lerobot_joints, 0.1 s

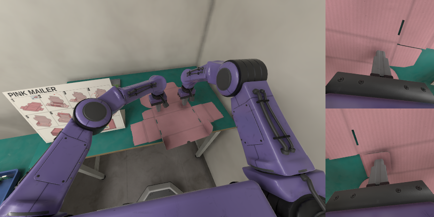R joints 116 1 3 67 11 -57 9, 615 -238 822, 0 0 -100, -17 99 0, 0. L joints 95 -12 54 42 -34 -83 82, 586 -59 830, 0 0 -100, -18 98 0, 0. Torso joints 712. Base. Head -9 52. Camera 126 -13 1422, 61 -10 -79, -16 -99 0
{"right_j1.pos": 116.1, "right_j2.pos": 0.9, "right_j3.pos": 2.8, "right_j4.pos": 67.2, "right_j5.pos": 11.4, "right_j6.pos": -57.3, "right_j7.pos": 8.5, "right_grip.pos": 0, "left_j1.pos": 95.3, "left_j2.pos": -12.5, "left_j3.pos": 54.3, "left_j4.pos": 42.2, "left_j5.pos": -34.1, "left_j6.pos": -83.3, "left_j7.pos": 81.6, "left_grip.pos": 0, "t1.pos": 712.4, "forward.pos": 0.0, "left.pos": 0.0, "turn_left.pos": 0.0, "pan.pos": -9.2, "tilt.pos": 51.7}

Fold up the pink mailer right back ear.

{"right_j1.pos": 117.6, "right_j2.pos": -2.4, "right_j3.pos": 3.8, "right_j4.pos": 68.9, "right_j5.pos": 12.1, "right_j6.pos": -56.9, "right_j7.pos": 11.3, "right_grip.pos": 0, "left_j1.pos": 101.9, "left_j2.pos": -1.7, "left_j3.pos": 53.3, "left_j4.pos": 59.2, "left_j5.pos": -36.4, "left_j6.pos": -78.2, "left_j7.pos": 82.6, "left_grip.pos": 0, "t1.pos": 712.5, "forward.pos": 0.0, "left.pos": 0.0, "turn_left.pos": 0.0, "pan.pos": -9.2, "tilt.pos": 51.7}
